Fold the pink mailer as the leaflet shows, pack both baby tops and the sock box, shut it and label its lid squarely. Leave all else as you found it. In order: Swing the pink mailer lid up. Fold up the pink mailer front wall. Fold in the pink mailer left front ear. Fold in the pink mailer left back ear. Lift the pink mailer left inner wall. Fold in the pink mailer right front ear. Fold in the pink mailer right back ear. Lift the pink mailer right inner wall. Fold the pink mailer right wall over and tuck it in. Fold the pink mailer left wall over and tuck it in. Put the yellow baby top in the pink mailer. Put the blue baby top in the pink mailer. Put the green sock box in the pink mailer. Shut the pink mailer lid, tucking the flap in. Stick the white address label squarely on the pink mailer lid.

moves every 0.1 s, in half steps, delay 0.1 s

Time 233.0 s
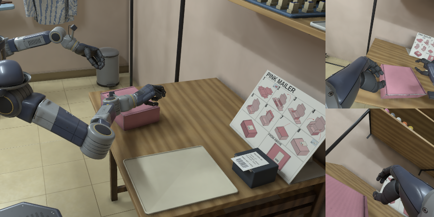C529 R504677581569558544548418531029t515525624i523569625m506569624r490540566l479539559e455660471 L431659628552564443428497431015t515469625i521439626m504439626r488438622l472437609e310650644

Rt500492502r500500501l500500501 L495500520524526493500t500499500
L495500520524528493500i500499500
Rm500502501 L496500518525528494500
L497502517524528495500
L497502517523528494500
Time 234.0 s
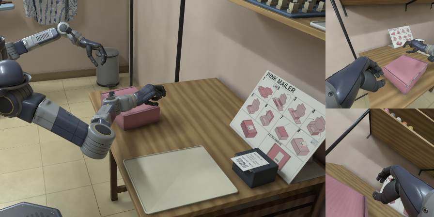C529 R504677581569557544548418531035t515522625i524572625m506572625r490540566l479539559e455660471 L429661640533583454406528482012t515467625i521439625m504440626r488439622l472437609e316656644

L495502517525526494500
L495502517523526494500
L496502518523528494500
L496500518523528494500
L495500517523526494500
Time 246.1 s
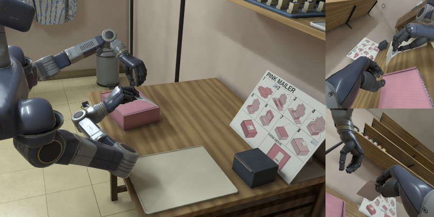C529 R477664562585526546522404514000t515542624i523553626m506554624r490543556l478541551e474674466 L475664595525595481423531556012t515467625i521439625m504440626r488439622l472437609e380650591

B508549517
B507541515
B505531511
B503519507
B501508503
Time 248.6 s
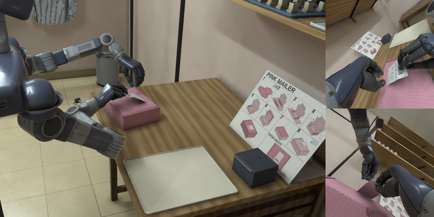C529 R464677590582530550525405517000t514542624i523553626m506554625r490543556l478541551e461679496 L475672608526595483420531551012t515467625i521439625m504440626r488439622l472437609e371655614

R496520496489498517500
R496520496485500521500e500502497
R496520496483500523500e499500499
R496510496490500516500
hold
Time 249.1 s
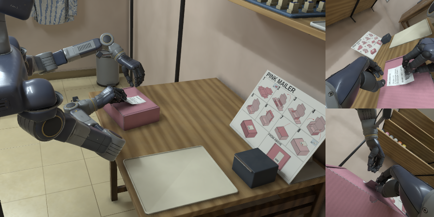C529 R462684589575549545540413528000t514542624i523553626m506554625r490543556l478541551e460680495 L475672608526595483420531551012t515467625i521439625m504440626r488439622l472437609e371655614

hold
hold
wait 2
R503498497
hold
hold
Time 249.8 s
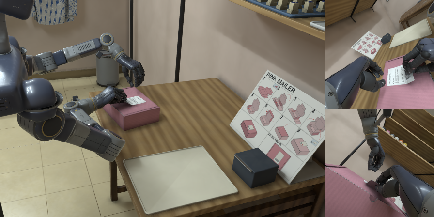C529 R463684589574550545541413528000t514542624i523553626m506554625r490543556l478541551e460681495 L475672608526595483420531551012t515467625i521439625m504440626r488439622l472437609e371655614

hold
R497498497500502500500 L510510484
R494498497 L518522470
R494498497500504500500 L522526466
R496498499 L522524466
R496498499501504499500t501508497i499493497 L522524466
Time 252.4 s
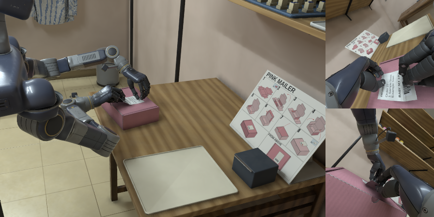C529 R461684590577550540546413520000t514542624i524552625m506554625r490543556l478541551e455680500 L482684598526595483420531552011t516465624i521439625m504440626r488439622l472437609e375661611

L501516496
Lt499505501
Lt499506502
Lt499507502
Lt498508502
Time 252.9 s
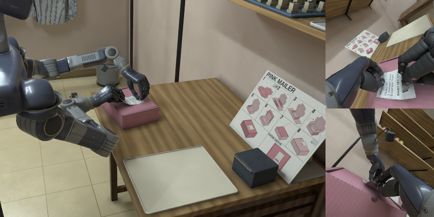C529 R460684590577550540546413520000t515542625i524552625m506554625r490543556l478541551e455680500 L481685599526595483420531552008t516463623i521439625m504440626r488439622l472437609e375661611

Rt501507497i498495498m500496497 L503510494
R501496499t500502499i499498499m500498499 L503496494t498509503
R503494500t500499500i500501500m500501500 L500482494
R504492499t500498500i501502500m500502500 L484480488t499507502
R501490499t500497500i501504500m500504500 L467486479t500500499
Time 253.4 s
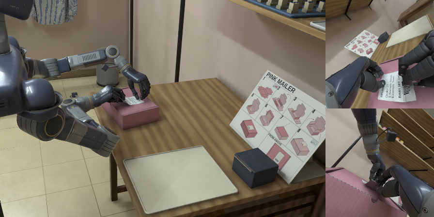C529 R461684590577550540546414520000t515541624i524553625m506554625r490543556l478541551e455680500 L482684598525595483420531552015t514470625i521439625m504440626r488439622l472437609e376661611

R500490497t500496500i500505500m500504500 L463492475t501496499e466504503
R500492497t500490500i500508500m500507500r500498504l500499504 L467498476
Rt500490500m500504501r500499503l500499503 L479508485t501497500
Rt500491499i500504500r500498506l501498505 L491518492
Rm500501500r500500504l500500503 L499524496
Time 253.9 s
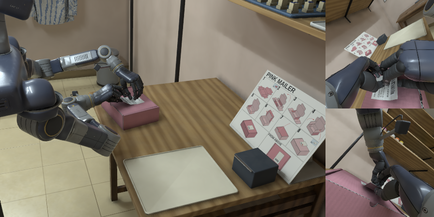C529 R461682590577550540546413520015t515532624i524561625m506562625r490542559l478540553e455680500 L474683593526595483420531552013t515468625i521439625m504440626r488439622l472437609e367663612

Rr500500504l500500503 L500524497
Rt500501500r500500502l500500503 L497520497t499502500
Rt500503500r500500502
Rt501505500r500500502 Lt499506501
Rt501505500 Lt499508502
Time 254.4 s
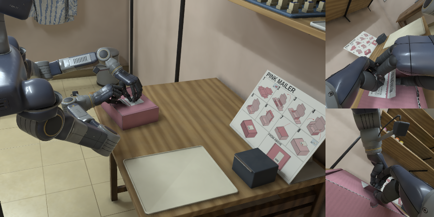C529 R461682590577550540546413520022t514526624i524562625m506563625r490541564l478540558e455680500 L473685594526595483420531552007t515462623i521439625m504440626r488439622l472437609e367665611

R496492496t501505500r500499501l501500501 Lt499509502
R490486493t501504499r500499501 Lt499510503
R487482490t500506499 L503514494t499510503
R484480490 Lt499511503
R480480489t501509498 Lt497512503
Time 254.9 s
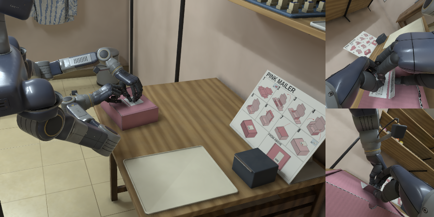C529 R461681589577550539546414521021t515526625i524562625m506563625r490540566l479540560e455680500 L473685593526595483420531552008t518463623i521439625m504440626r488439622l472437609e367664611

R476478488t501510498 Lt495513503
R474478486t502512497 Lt492513503
R474478486t502514497e500492508 Lt490514503
R480480492t501516496 Lt489514503
R487484496t501518495 Lt488515502
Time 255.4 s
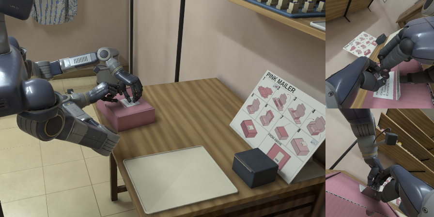C529 R457678587577550539546414521025t515523626i524562625m506563625r490540566l479540560e455679501 L473685593526595482420531552009t520463624i521439625m504440626r488439622l472437609e367664611

Rt501520495 Lt488516502
Rt502520494 Lt487516502
Rt502520494 L503518503503500500500t486516502
R491486497t502519494 Lt486517502
R493482499t501519494 L501520504t485517502
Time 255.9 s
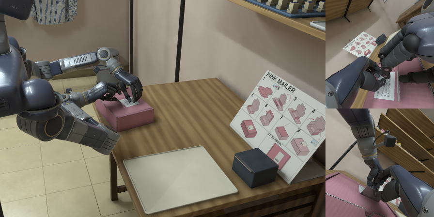C529 R456677586577550539546414521020t515528625i524562625m506563625r490540566l479540560e455679501 L473685592526595482420531552010t519464624i521439625m504440626r488439622l472437609e367664611

R493480499 Lt485518501
R493480499t501519494 L503522506t484518501
R499492499t500496501 L501524504t487519501
R503496500t499487504 L503524506t488520502
Rt499487504
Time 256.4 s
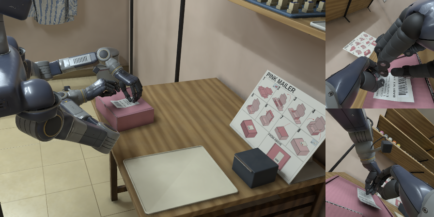C529 R454674586577550540546413520003t516544620i524562625m506563625r490540566l479540560e455678502 L473685592526595482420531552009t514464623i521439625m504440626r488439622l472437609e367665611

Lt488522502
R503500500t500497501 Lt489522502
Lt489523502
hold
hold
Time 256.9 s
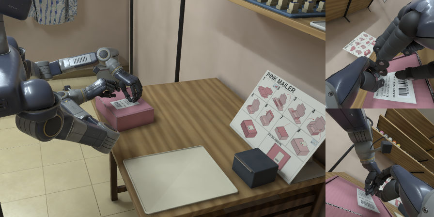C529 R455674586577550540546413520016t515531624i524562625m506563625r490540566l479540560e455678502 L473685592526595482420531552009t514464623i521439625m504440626r488439622l472437609e367665611

R503502503 Lt489523502
Lt490524502
hold
hold
R502494469e504524473 Lt490524502
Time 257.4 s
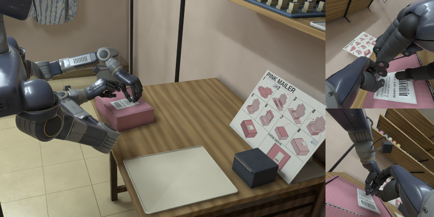C529 R455674586577550540546413520017t515531624i524562625m506563625r490540566l479540560e455678502 L473685592526595482420532552010t515464623i521439625m504440626r488439622l472437609e367665611

R503484436e503546445 L503522506t490525502
R517480425e502554429 L503514506t490525502
R529480427e500552425 L501502504
R531480430e505540429 L500492506
R529478430e512526433 L493488502t494519501
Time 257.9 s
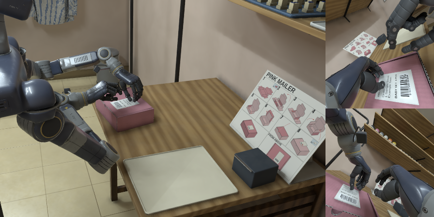C529 R459669570577550540546414521017t515531624i524562625m506563625r490540566l479540560e456689488 L474684593526595483420531552019t510474625i521439625m504440626r488439622l472437609e368664611

R527480429e513518435 L471490483t498511500
R524480432 L447492465t502502500e453510496
R515486456 L437494456t507485500e445512494
L440498459500502500500t508481499e448514491
L463508475t506484499
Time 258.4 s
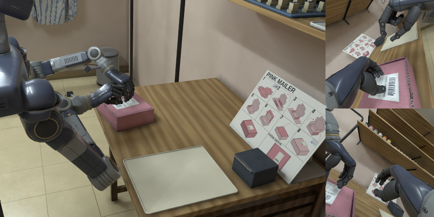C529 R465665555577550540546413520017t515531624i524562625m506563625r490540566l479540560e458694472 L463682586526595484420531552025t511479626i521439625m504440626r488439622l472437609e359665611

R500502500 L489518492
L500522497
L501520499
L500514497
Lt500501500
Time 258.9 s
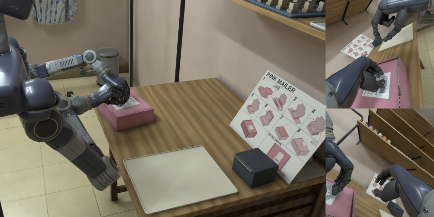C529 R465665555577550540546413520017t515531624i524562625m506563625r490540566l479540560e458694472 L460685584526595483421531552011t515465624i521439625m504440626r488439622l472437609e354668608

hold
Lt501503501
Lt501504501
hold
L501510496t501505502
Lt501506502
R500498497
R499498496 Lt500507502
hold
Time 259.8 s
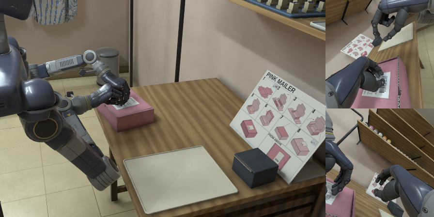C529 R465665555577550540546413520017t515531624i524562625m506563625r490540566l479540560e458694472 L460685584526595483421531552010t515464624i521439625m504440626r488439622l472437609e354668608

R500500497 Lt500508502
hold
Lt501509502
Rt500491500i499509500m500509500 L501500496t501518501i500492500m500492500r500492500l500492500
Rt500483500i499518500m500517500 L501480496t501529500i500484500m500485500r500483500l501487500
Rt500483500i500517500m500517500 L486460514t501536498i500481500m500480500l500484500
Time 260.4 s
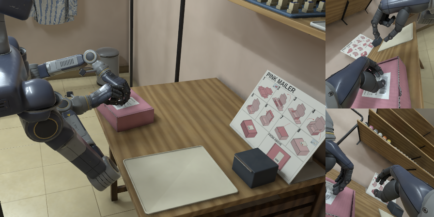C529 R466665555577550540546413520026t515526624i524567625m506568625r490540566l479540560e458694472 L460684584525595483421530553022t516472625i521435625m504435626r488434622l472432610e354668609

Rt500489500 L461448546t500518499r500488500l500486500e472474509
Ri500504500 L443446570t499500500r500493500e460472506
L439446575t500491501i500498500e462474505
L440448573t499492500e468474505
L442448574e473472505
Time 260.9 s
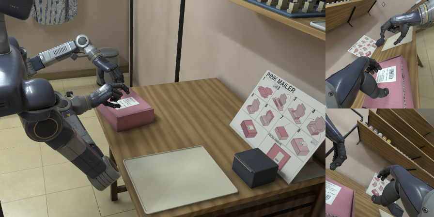C529 R465665555577550540546413520055t515512624i524582625m506582625r490540566l479540560e458694472 L447671599526595483421531553058t516491624i521419625m504418626r488418622l472416610e347662610

L440448573e477468506
L440448573e477466506
L454460556e489474506
L479480524e497488503
Le499494501
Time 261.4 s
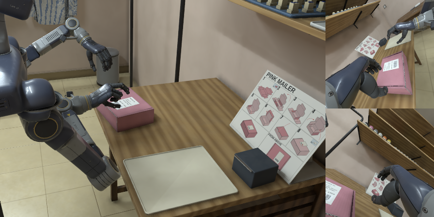C529 R465665555577550540546413520055t515512624i524582625m506582625r490540566l479540560e458694472 L433659617526595483421531552055t515488624i521419625m504418626r488418622l472416610e341654611

hold
L500500497
hold
hold
hold
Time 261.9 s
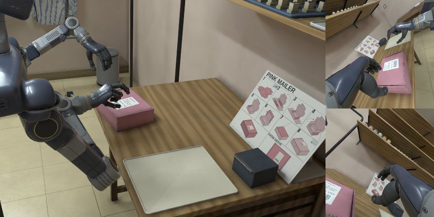C529 R465665555577550540546413520055t515512624i524582625m506582625r490540566l479540560e458694472 L433659618526595483421531553055t515488624i521419625m504418626r488418622l472416610e341653612

hold
hold
hold
hold
hold
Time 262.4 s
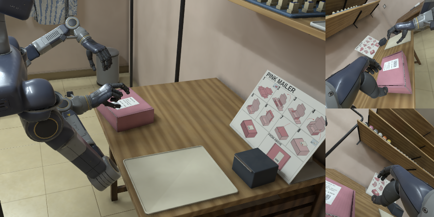C529 R465665555577550540546413520055t515512624i524582625m506582625r490540566l479540560e458694472 L433659618526595483421531553055t515488624i521419625m504418626r488418622l472416610e341653612

done
